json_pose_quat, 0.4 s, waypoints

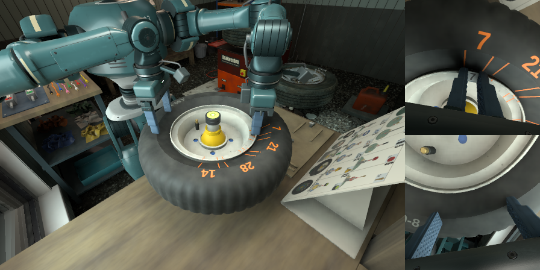R 355 -35 225, 0 0 -100, 71 -70 0, 90. L 533 145 215, 1 0 -100, 71 -70 1, 14. Base. Camera 780 -166 526, -64 39 -66, 56 83 -6
{"right": {"position": [0.355, -0.035, 0.225], "rotation": [0.001, -0.923, -0.385, -0.002], "gripper": 0.090}, "left": {"position": [0.533, 0.145, 0.215], "rotation": [0.002, 0.923, 0.385, 0.003], "gripper": 0.014}, "base": [0.000, 0.000, 0.000]}

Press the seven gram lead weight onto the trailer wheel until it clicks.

{"right": {"position": [0.355, -0.035, 0.207], "rotation": [0.002, -0.922, -0.386, 0.001]}, "left": {"position": [0.533, 0.145, 0.187], "rotation": [-0.001, 0.921, 0.389, -0.001], "gripper": 0.009}}
